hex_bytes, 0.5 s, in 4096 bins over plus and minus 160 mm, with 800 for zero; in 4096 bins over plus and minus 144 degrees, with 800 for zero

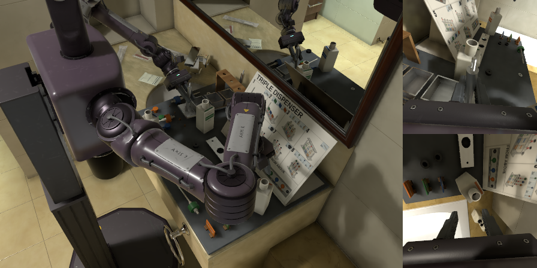R 187 850 616, 30 95 -5, 83 -24 51, 46. L -36 948 1078, 57 50 -65, -69 -13 -71, 16. Base. Camera 1080, 1 73 68, 100 -1 0

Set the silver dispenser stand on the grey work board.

8017FC7FC800800800948A508086B57BC7DC77AFFF8047FF800
